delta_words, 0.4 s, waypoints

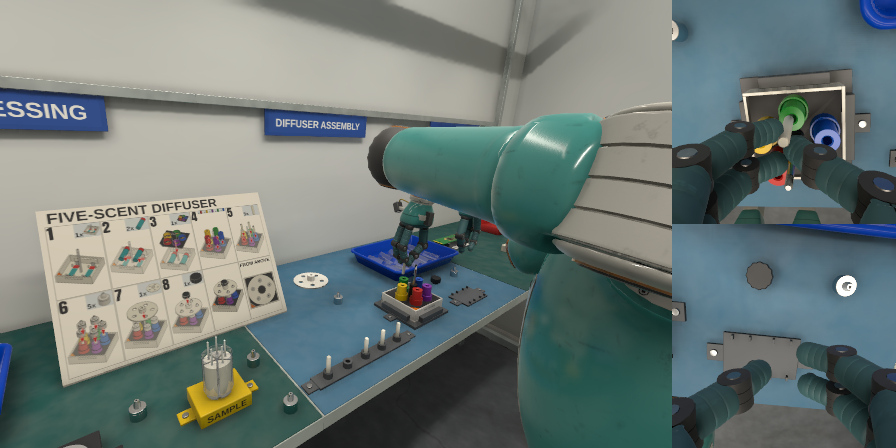R 376 306 875, 0 100 0, 67 0 74, 16, tips 0 -17 145, 12 16 146, -12 16 146. L 193 311 766, -12 99 -3, 86 12 50, 0, tips 0 8 145, 12 -9 147, -12 -4 145. Base. Camera 436, 1 28 96, 100 -5 0

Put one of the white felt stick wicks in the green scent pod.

R left 1 tipaway 0 open 1t500501500i500500500m500500500 L down 10 near 2 tipaway 0t500495498i500506497m500500500 B501500500
